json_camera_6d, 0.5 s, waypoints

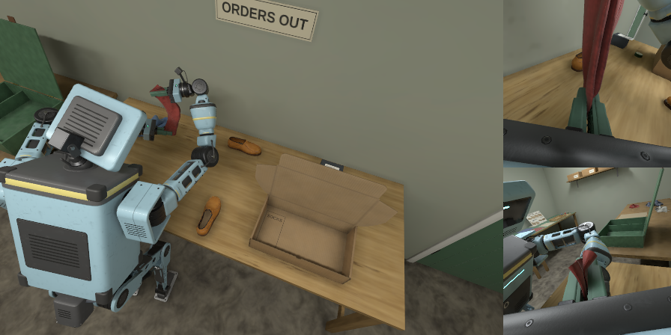R -434 -330 1073, -99 12 -5, -13 -80 59, 4. L -424 -183 1260, 95 9 31, 12 79 -60, 4. Base. Camera 1071, 6 -60 -79
{"right": {"position": [-0.434, -0.330, 1.073], "rotation": [-0.033, -0.591, -0.806, -0.126, -0.797, 0.590], "gripper": 0.004}, "left": {"position": [-0.424, -0.183, 1.260], "rotation": [0.303, -0.604, -0.737, 0.122, 0.791, -0.599], "gripper": 0.004}, "base": [0.000, 0.000, 0.000]}

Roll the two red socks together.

{"right": {"position": [-0.386, -0.337, 1.069], "rotation": [0.097, -0.601, -0.793, -0.132, -0.798, 0.589], "gripper": 0.000}, "left": {"position": [-0.424, -0.183, 1.260], "rotation": [0.303, -0.605, -0.737, 0.122, 0.791, -0.599], "gripper": 0.000}, "base": [0.000, 0.000, 0.000]}
